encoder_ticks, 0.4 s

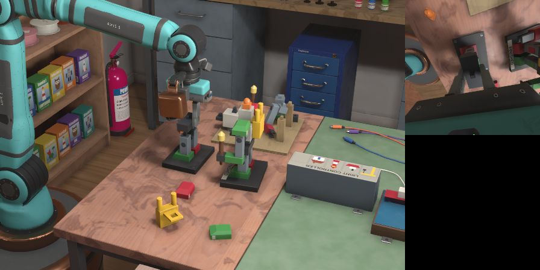R joints 20 -1 103 0 78 94, 606 -202 125, 0 0 -100, 91 -42 0, 33. Camera 607 -1789 937, 2 88 -48, 100 -3 0
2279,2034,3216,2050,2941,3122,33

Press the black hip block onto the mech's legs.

2279,2035,3219,2050,2936,3123,23
